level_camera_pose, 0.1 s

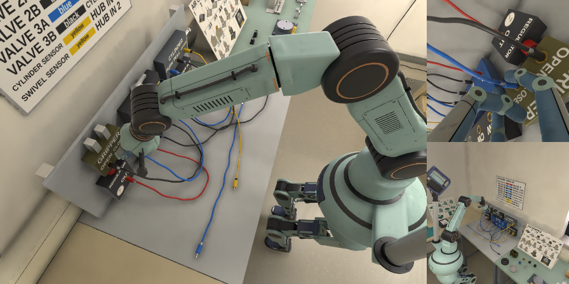R -214 585 321, -40 91 14, -85 -42 31, 29, tips 0 29 102, 17 10 146, -17 10 146. Base. Camera 787, 1 86 51, 100 -1 0
R447646330460591514415458531029t500500500i500500500m500500500 B500500500

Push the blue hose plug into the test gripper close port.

R447646330460591514415458531020i491495500m509495500
